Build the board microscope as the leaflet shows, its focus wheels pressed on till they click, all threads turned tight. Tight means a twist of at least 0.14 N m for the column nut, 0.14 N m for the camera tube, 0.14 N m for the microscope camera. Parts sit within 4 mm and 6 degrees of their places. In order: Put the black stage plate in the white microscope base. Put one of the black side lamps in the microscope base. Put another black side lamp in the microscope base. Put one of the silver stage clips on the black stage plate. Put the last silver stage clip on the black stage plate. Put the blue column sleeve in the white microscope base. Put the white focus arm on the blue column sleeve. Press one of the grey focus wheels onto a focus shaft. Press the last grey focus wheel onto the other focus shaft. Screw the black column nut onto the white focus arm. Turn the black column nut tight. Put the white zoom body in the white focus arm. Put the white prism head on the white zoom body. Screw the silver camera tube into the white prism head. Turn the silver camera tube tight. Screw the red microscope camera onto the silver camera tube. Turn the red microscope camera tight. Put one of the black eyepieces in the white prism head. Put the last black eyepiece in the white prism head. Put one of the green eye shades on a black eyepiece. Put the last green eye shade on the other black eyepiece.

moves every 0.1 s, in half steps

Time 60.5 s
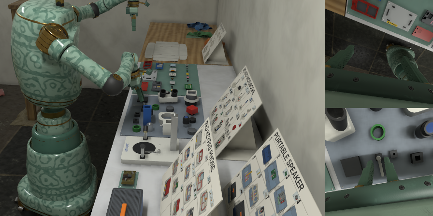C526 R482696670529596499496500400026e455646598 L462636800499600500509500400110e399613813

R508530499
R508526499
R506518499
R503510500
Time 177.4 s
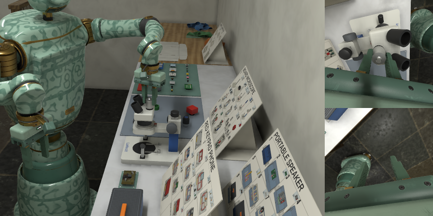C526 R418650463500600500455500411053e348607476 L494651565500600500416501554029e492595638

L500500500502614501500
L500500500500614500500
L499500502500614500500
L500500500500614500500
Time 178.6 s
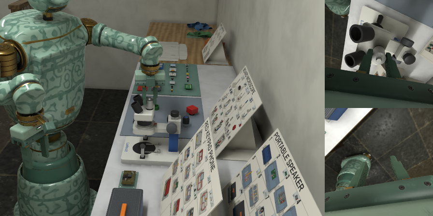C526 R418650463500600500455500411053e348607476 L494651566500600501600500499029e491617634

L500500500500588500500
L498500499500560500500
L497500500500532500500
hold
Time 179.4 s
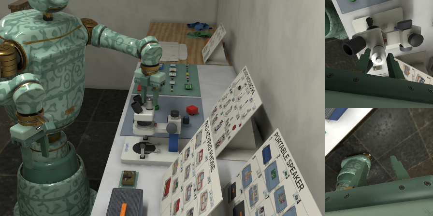C526 R418650463500600500455500411053e348607476 L494651565501600501588500452039e490620633

hold
L499498502500492500500
L499498502500452500500
L499498502499410502500
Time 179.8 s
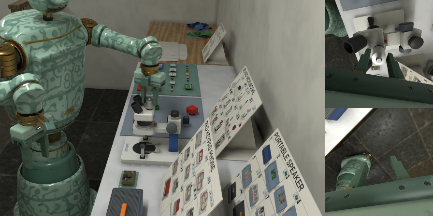C526 R418650463500600500455500411053e348607476 L494651565500600501591500458038e490618634

L499498502497390500500
L499498502498386499500
L500498500500386500500
L500498500499386502500
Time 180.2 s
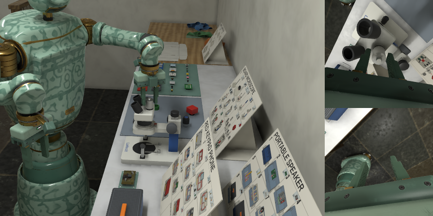C526 R418650463500600500455500411053e348607476 L494651565501600501593499537038e492610636

L499498502499386502500
L499498502499386502500
L500498500498388499500
L500500500500388500500
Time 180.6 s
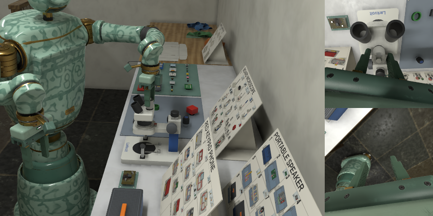C526 R418650463500600500455500411053e348607476 L494651565500600500522500598038e493602638

L499498502499388502500
L499498502500386500500
L499498502500386500500
L500498500500386500500
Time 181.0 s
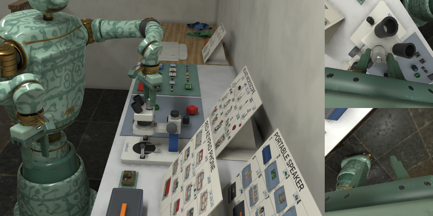C526 R418650463500600500455500411053e348607476 L494651566500600500449500586038e492594638

L499498502497388500500
L499500502497388500500
L499498502500386500500
L498498499500386500500
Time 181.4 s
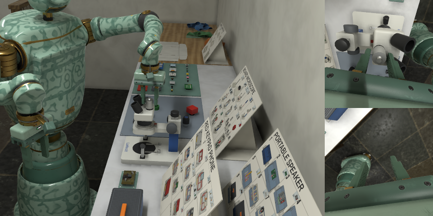C526 R419650463500600500455500411053e348607476 L494651566501600500400501508038e490586637

L500498500499386502500
L499498502499386502500
L499498502500388500500
L499498502498392499500
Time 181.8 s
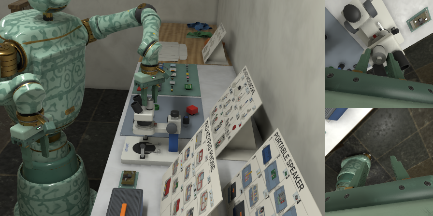C526 R419650463500600500455500411053e348607476 L494651566501600500429501430038e487579636

L500498500497412500500
L500498500499440502485e497494497
L499500502500468500500
hold
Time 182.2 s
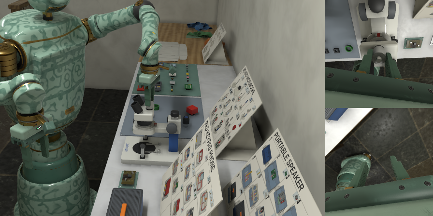C526 R419650463500600500455500411053e348607476 L494651565501600500470500405029e485576635

hold
L499500502500510500493
L499500502500548500500
L499500502502590501500
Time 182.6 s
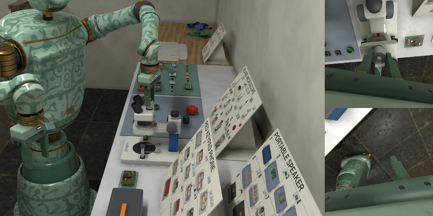C526 R418650463500600500455500411053e348607476 L494651566501600500456500410029e486577636

L500500500500610500500
L500500500500614500500
L500500500501616498500
L500500500500614500500
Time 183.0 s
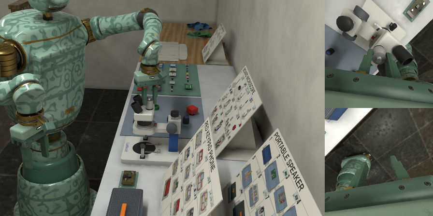C526 R418650463500600500455500411053e348607476 L494651565501600500404500473029e490586637

L500500503500614500500
L500500503500614500500
L500500500501614498500
L500500500501614498500
